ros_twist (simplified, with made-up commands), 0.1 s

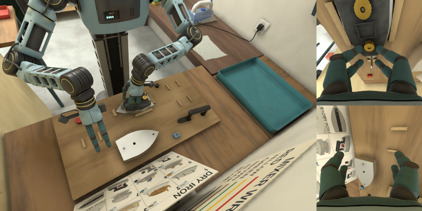R 534 -269 934, 43 -3 -90, -90 -2 -43, 112, tips 19 -64 131, 19 64 131, -19 64 131, -19 -64 131. L 402 -91 874, -3 -28 -96, 99 -14 1, 28, tips 19 22 131, 19 -22 131, -19 -22 131, -19 22 131. Base. Camera 803 -249 1507, -42 36 -83, 49 86 13

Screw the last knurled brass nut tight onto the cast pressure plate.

right_twist: {linear: {x: 0.000, y: 0.000, z: 0.000}, angular: {x: 0.00, y: 0.00, z: 0.00}}
right_gripper: {position: 0.111}
right_thumb: {thumb_x: 0.000, thumb_y: 0.000, thumb_z: 0.000}
right_index: {index_x: 0.000, index_y: 0.000, index_z: 0.000}
right_middle: {middle_x: 0.000, middle_y: 0.000, middle_z: 0.000}
right_ring: {ring_x: 0.000, ring_y: 0.000, ring_z: 0.000}
left_twist: {linear: {x: 0.030, y: 0.010, z: 0.000}, angular: {x: -0.02, y: -0.01, z: 2.02}}
left_gripper: {position: 0.028}
left_thumb: {thumb_x: 0.000, thumb_y: 0.000, thumb_z: 0.000}
left_index: {index_x: 0.000, index_y: 0.000, index_z: 0.000}
left_middle: {middle_x: 0.000, middle_y: 0.000, middle_z: 0.000}
left_ring: {ring_x: 0.000, ring_y: 0.000, ring_z: 0.000}
cmd_vel: {linear: {x: 0.000, y: 0.000}, angular: {z: 0.00}}
